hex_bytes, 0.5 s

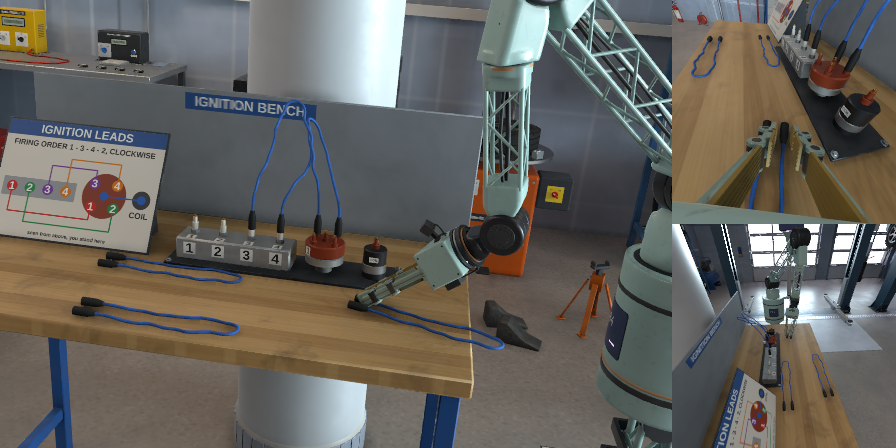R 129 664 1406, -68 64 36, 46 0 89, 26. Base. Camera 692, 2 34 94, 100 -7 0

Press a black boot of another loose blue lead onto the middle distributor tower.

85080185F800800800DAA800800800
